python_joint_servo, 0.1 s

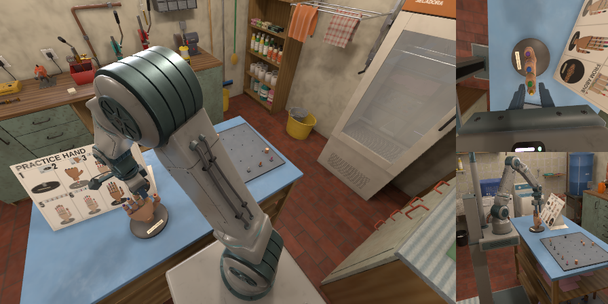R joints -30 21 -2 117 0 41 -77, 440 207 194, 1 -1 -100, 96 27 0, 28. Torso joints 605. Base. Camera -8 110 775, 58 -35 -74, -51 -86 0
arm.servo_j([-0.532, 0.371, -0.033, 2.049, 0.001, 0.722, -1.343])
arm.gripper.move(0.028)
torso.move(0.605)
base.move(0.000, 0.000, 0.000)

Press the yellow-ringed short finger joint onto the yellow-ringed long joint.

arm.servo_j([-0.534, 0.371, -0.034, 2.048, -0.002, 0.722, -1.341])
arm.gripper.move(0.032)
